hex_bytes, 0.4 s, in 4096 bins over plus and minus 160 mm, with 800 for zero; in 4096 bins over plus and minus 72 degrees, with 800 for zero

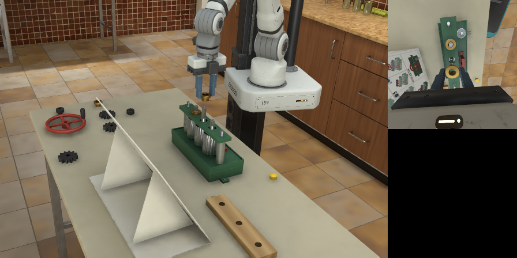R 56 536 1266, 0 100 0, 89 0 45, 35. Base. Camera 776, 2 47 89, 100 -4 0

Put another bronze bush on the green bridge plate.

8077FC8F6800800800C4F800800800
